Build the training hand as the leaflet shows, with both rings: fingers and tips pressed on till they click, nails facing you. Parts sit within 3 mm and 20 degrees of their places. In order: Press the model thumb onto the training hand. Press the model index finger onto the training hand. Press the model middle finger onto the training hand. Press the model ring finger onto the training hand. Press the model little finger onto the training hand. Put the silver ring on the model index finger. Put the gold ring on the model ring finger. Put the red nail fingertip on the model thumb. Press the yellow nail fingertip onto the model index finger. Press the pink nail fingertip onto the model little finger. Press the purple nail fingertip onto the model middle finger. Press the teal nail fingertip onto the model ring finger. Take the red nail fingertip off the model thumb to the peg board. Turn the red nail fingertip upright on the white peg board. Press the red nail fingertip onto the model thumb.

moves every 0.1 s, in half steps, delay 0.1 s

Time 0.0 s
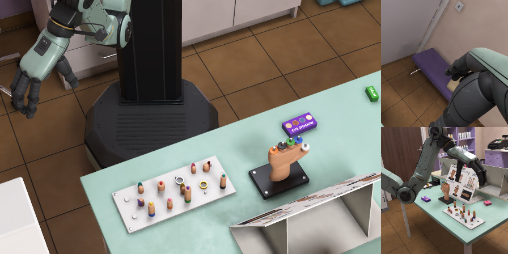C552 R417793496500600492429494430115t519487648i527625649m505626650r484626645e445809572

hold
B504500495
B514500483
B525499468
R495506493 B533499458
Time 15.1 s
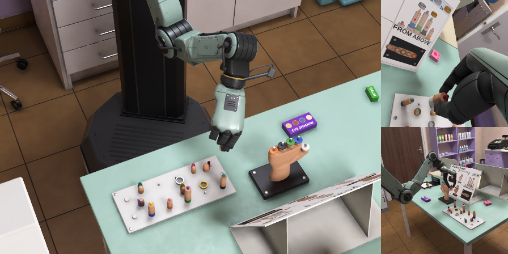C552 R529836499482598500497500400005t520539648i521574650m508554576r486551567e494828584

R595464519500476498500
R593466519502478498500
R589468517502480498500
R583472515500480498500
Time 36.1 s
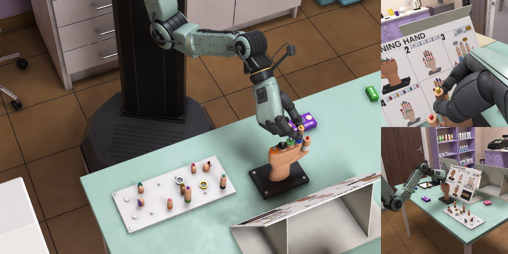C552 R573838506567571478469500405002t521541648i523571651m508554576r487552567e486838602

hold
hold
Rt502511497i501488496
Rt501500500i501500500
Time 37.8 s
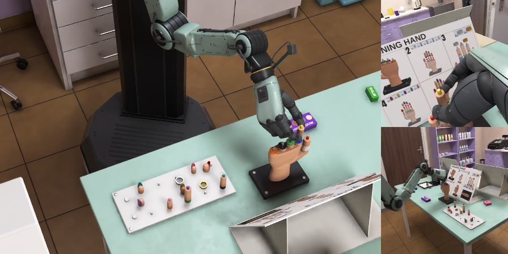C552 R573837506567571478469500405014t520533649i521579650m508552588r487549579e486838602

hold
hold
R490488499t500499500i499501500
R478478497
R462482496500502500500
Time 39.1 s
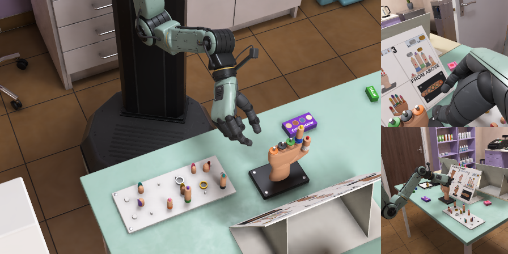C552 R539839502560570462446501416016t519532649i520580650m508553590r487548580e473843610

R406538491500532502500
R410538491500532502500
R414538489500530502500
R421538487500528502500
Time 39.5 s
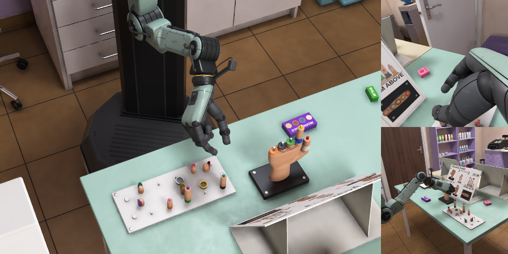C552 R516848499548571448426500433016t519532649i520580650m508553590r487548580e465845618

R427538488500526500500
R437536488500522500500
R443534489500516502500
R449534487500510502500
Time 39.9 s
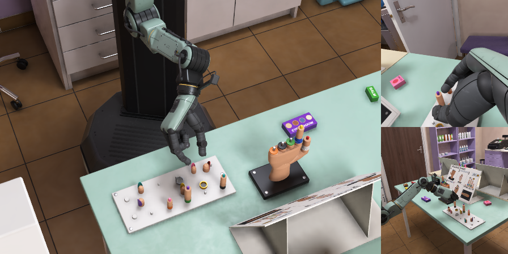C552 R502856497540571441417501444016t519532649i520580650m508553590r487548580e463845621

R457532486500506500500
R467530484
R479528485
R490518491
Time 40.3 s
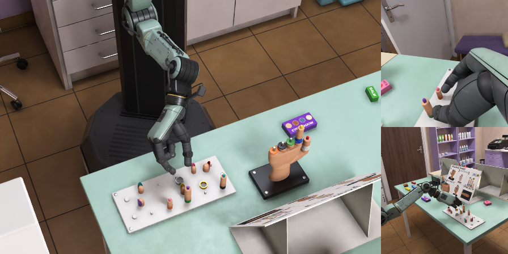C552 R493863493538571440415501447016t519532649i520580650m508553590r487548580e461846622

hold
hold
R509512488
R515528475
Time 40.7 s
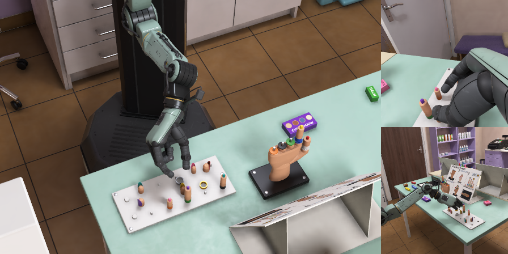C552 R493865492538571440415500447016t519532649i520580650m508553590r487548580e462845622

R518534469
R518534471
R517530475
R513524479
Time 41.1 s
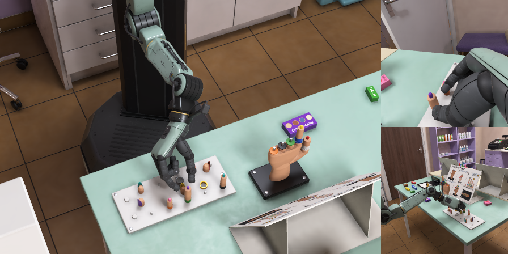C552 R497873485538571440415500447016t519532649i520580650m508553590r487548580e464845616

R509520482
R509516486
hold
hold
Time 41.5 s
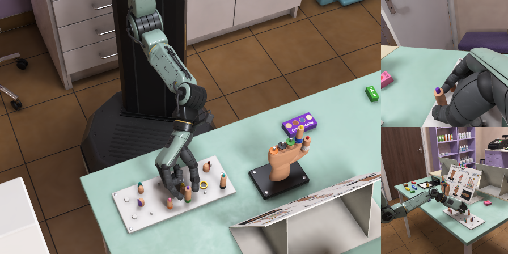C552 R499877482537571440415500447016t519532649i520580650m508553590r487548580e466844613

R500498500
hold
Rt500502500
Rt500506500i500496500
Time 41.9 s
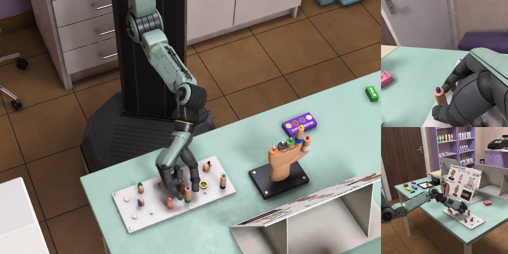C552 R499876482537571440415500447016t519532649i520580650m508553590r487548580e466844613

hold
Rt500505500
Rt500504500i501496500
Rt500504500i501496500
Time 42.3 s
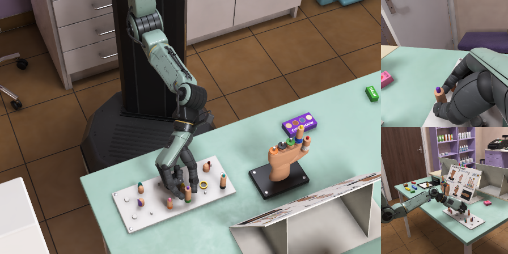C552 R499876482537571440415500447008t520538649i521577650m508553590r487548580e466844613

Rt500504500
Rt500500499i499500500
Rt500505499i500496499m500500499r500500499
Rt501509497i501491497m500499496r500500497
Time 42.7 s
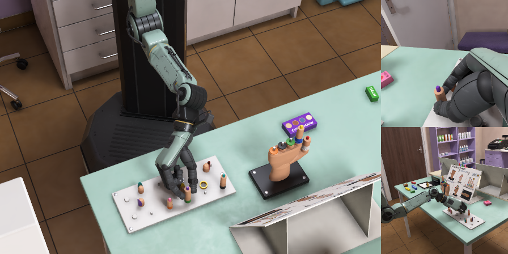C552 R499876482537571440415500447005t520540649i521575650m508553590r487548579e466844613

Rt501513496i502488496r500500496
R500496500m500500496
R500492500i502489497m500500496r500500497
R500486500m500500496r500500497
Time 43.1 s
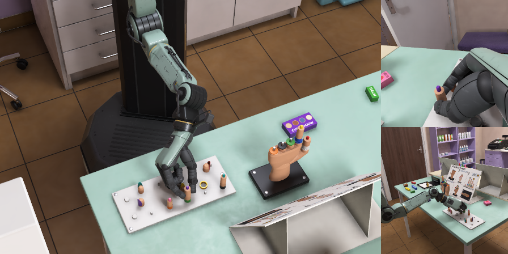C552 R499876482537571440415500447002t520541648i521573649m508552585r487548576e466844613

R500482500m500500496r500500497
R500474500t501511497m500500496r500501497
R500468500m500500496r500501497
R500470500
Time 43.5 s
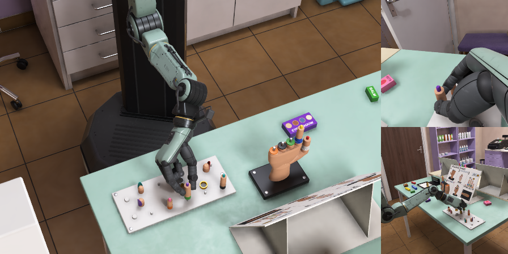C552 R499871482537571440415500447002t520541648i522573650m508552580r487549572e466844613

R500474500m500501497r500501497
R500486500
hold
R500500500m500501499r500502499
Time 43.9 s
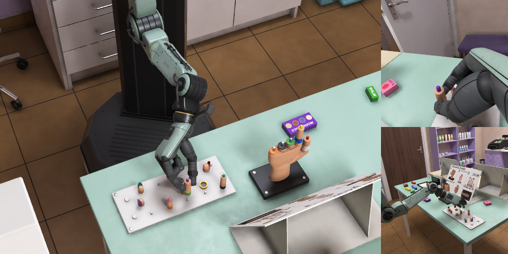C552 R499866482537571440415500447003t520541648i522573650m508554576r487551568e466844612

hold
R500496500
R506484502
R514470505
R524462507500498500500
R535458510500494500500
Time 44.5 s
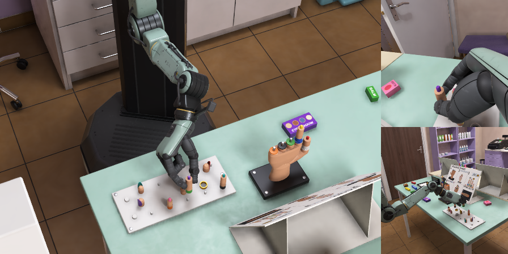C552 R501862483538571440415500447003t520541648i522573650m508554576r487552568e467844611

R545456513500484500500
R549454513500474500500
R551454513500468500500
R553458513500464500500
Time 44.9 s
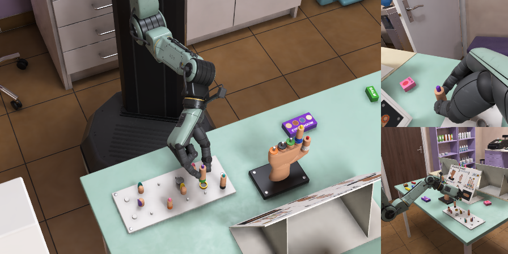C552 R512852486546571446424500436003t520541648i522573650m508554576r487552568e469844610

R553460513500462500500
R555460513500462500500
R555462515500462498500
R557464515500462498500
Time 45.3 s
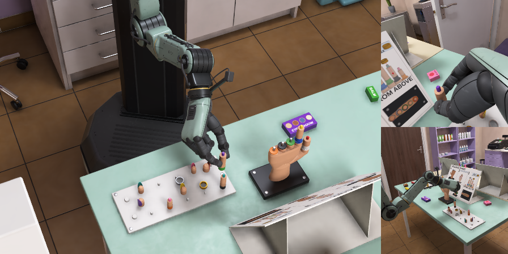C552 R523844489557571459442500419003t520541648i522573650m508554576r487552568e469843608

R557464513500462498500
R559466513500462498500
R559468513500462500500
R561468516500462500500
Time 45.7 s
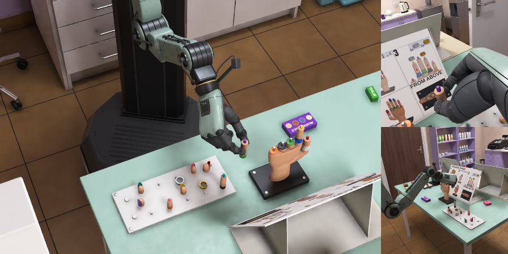C552 R538835494567571479471500404003t520541648i522573650m508554576r487552568e473841601

R561470516500462498500
R561472514502464498500
R561476514502468500500
R559480513500472500500
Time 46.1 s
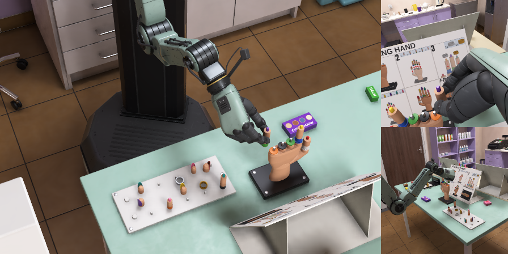C552 R553829498571571499498500400003t520541648i522573650m508554576r487552568e477837593

R555486513500480498500
R549492513500488498500
R537504512
R527512510
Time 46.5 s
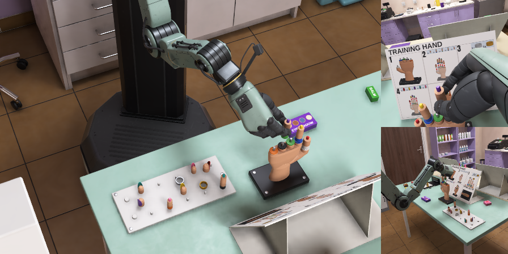C552 R564826502570571508512500401003t520541648i522573650m508554576r487552568e481835590

R516518505500500500500
R506520502
R500514500
hold
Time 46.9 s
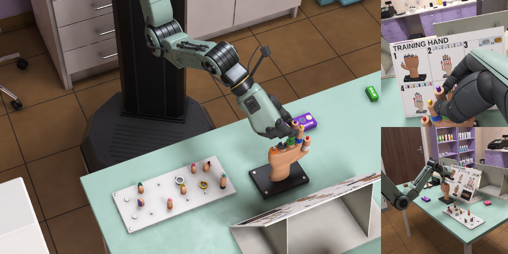C552 R567830503570571508512500401003t520541648i522573650m508554576r487552568e481836591

hold
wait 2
R500500502
R500502502
R500504502
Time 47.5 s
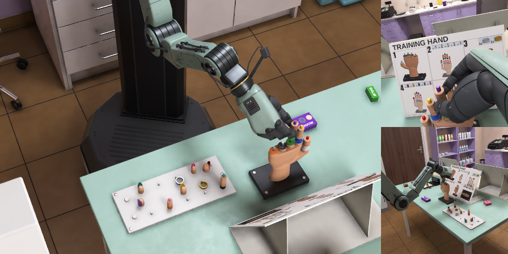C552 R567831503570571508512500401003t520541648i522573650m508554576r487552568e481836591

R500506500
R500508500
R500508500
R500506500
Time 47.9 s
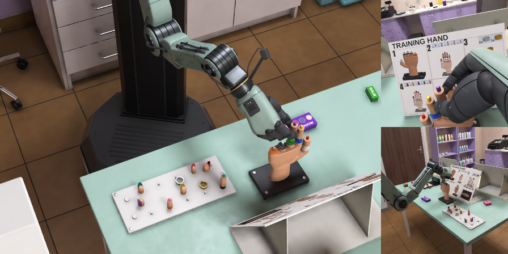C552 R567832503570571508512500401003t520541648i522573650m508554576r487552568e481836592

hold
hold
hold
R498504500t503517494i502483494
R498508500t503520493i503481493
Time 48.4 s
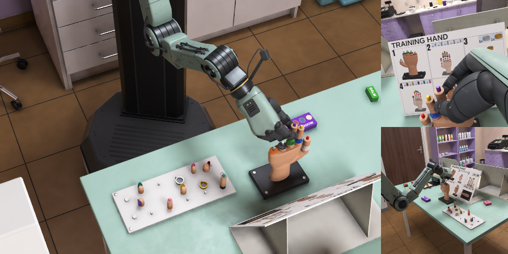C552 R567833503570571508512500401003t520541648i521573650m508554576r487552568e481837592

R500508500i503480493
R500506500
R500510500
R500512500
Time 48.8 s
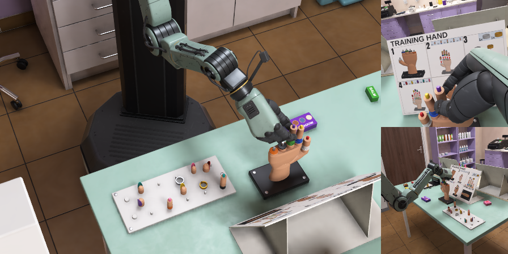C552 R567835503570571508512500401003t520542648i521573649m508554576r487552568e480837593

R500516502
R500520500
R500524500
R502526502
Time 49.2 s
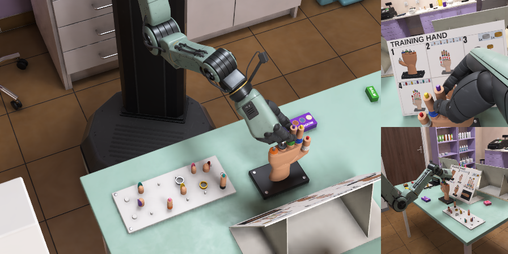C552 R567835503571570508512499401002t522542648i521573649m508554576r487552568e480837593

hold
hold
R502516500
R500510500
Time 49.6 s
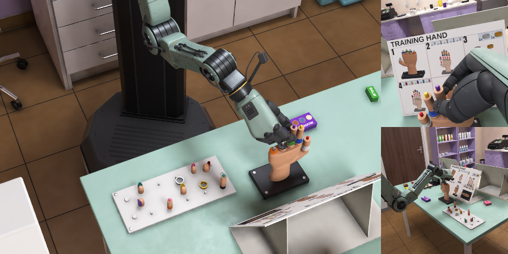C552 R567835503571570508512499401002t522542648i521572649m508554576r487552568e480837594

R500502500
R500496500
R500494502
R500492502
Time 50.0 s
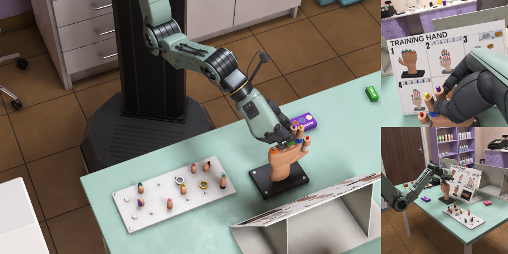C552 R567835503570571508512500401003t521542648i521573649m508554576r487552568e480837593

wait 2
Rt502515495i503485495
Rt501505499i501495499
Rt500499500i500501500
hold
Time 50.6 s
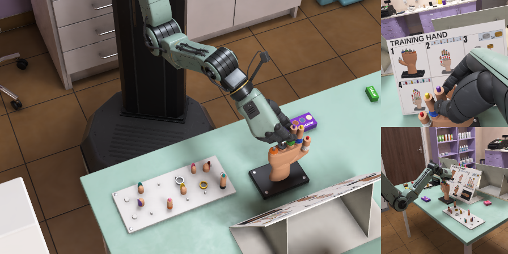C552 R567834503570571508512500401004t520541648i521574650m508554576r487552568e480837593

Rt501499500
Ri500500499
Rt501497500i500502500
Rt500494500i499505500m500499503r500498503
Ri499506500m500499504r500499506
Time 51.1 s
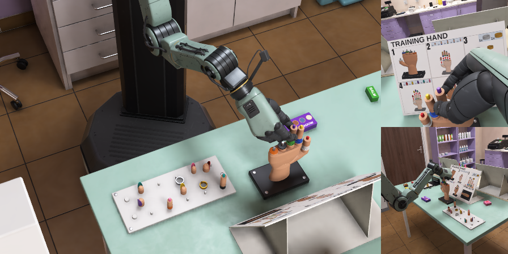C552 R567834503570571508512500401007t520539648i521576650m508554576r487552568e481837593

Rt499496500i499503500m500499509r500499506
Rm500500505r500499507
Rt500499500i500499500m500500503r500498505
Rm500500503r500498505
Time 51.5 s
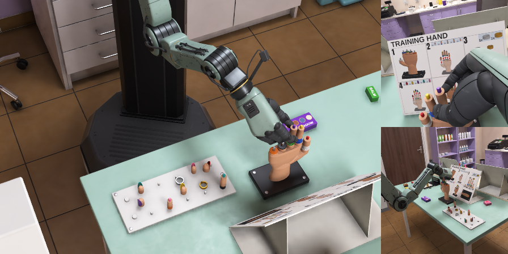C552 R567834503570571508512500401014t520534648i520581650m508553584r487550576e481837593

Ri500499500
hold
R498498500m500500504
R492488500t500502500i500498500
R482480497t501506499i501495499m499500500r500500497
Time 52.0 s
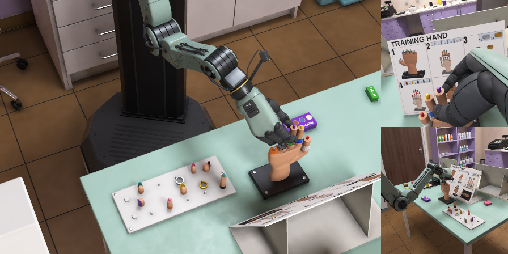C552 R567834503570571508512500401014t520533648i520580650m508552588r487548580e480837592

R468488496t500501500i500499500m499500501r500500501
R454502497t500498500r500500501
R444516497500502500500t499496501
R440526495500504500500
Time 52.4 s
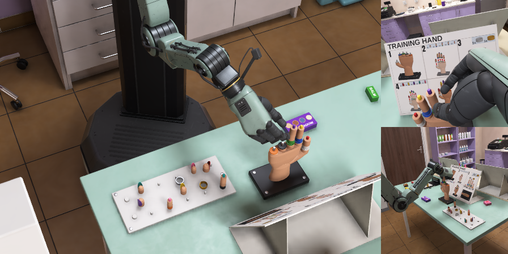C552 R559832502570571508511500401012t520535648i521579650m508552589r487548580e476838594

R434534494500506500500
R428542496502508500500
R424548494500510500500
R424552494500510500500
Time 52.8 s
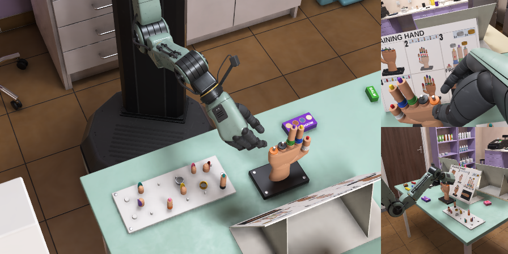C552 R543840501571571504506500400014t519533649i521579650m508552589r487548580e469842601

R426554494500508500500
R432554494500508500500
R438554492500508500500
R444550493500508500500
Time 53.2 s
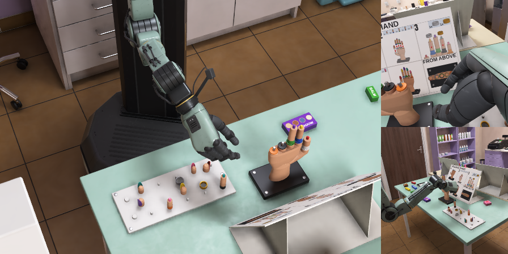C552 R529851499571570500500500400014t519533649i521579650m508552589r487548580e464843607

R450548493500508502500
R456546495500506502500
R464544494
R472540492500502500500
